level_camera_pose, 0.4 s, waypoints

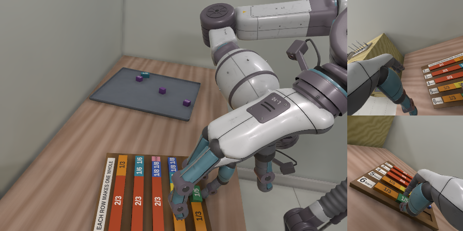R 123 499 477, -22 98 -2, -97 -22 -6, 10, tips 22 36 153, 23 78 155, 9 56 80. L 110 281 275, 0 100 0, 95 0 32, 119, tips 22 14 152, 30 -130 154, 6 -130 154. Base. Camera 543, 7 51 86, 99 -13 0
R531625369478598498403478494010t500500500i500500500m500500500 L527570319500600500595500532119t500500500i500500500m500500500 B500500500

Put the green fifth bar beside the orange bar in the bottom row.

R530626369489599498401489494000t501503499i500497500 L528570319
